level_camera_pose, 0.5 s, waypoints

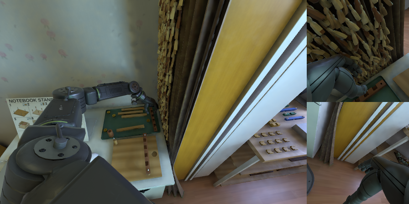R 311 863 -94, -3 100 -9, 31 10 94, 81, tips 13 -10 103, 18 89 104, 3 90 105, -11 90 102, -24 88 86. L -13 578 495, 5 99 -16, -99 2 -15, 29, tips 13 -18 104, 20 -60 105, 5 -60 105, -8 -34 55, -18 -33 50. Base. Head 35 45. Camera 1493, 0 70 71, 100 0 0
R578716227497600491531510594081t500500500i500500500m500500500r500500500l500500500 L497645374505599484401502485029t500500500i500500500m500500500r500500500l500500500 B500500500 E500500

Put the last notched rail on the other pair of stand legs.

L499641391503598480402500483029m500498500l499500499 E499500
